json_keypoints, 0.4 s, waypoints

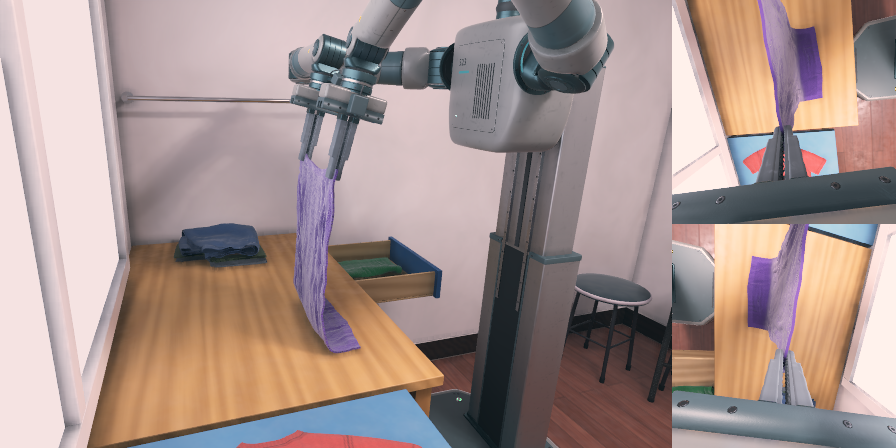R 525 -123 1177, 23 0 -97, 97 0 23, 5. L 526 124 1177, 24 0 -97, -97 0 -24, 3. Base. Camera 800 985 1335, -30 -91 -28, -95 30 3
{"right": {"points": [497.0, -123.6, 1293.7, 512.9, -123.5, 1174.1, 537.2, -123.5, 1180.0]}, "left": {"points": [497.2, 123.7, 1293.1, 514.9, 123.6, 1173.9, 537.5, 123.5, 1179.5]}, "base": [0.0, 0.0, 0.000]}

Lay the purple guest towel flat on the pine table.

{"right": {"points": [618.2, -123.9, 1173.2, 636.4, -123.8, 1053.8, 661.9, -123.8, 1060.6]}, "left": {"points": [619.3, 123.8, 1172.8, 638.8, 123.5, 1053.8, 662.6, 123.4, 1060.2]}, "base": [0.0, 0.1, 0.000]}
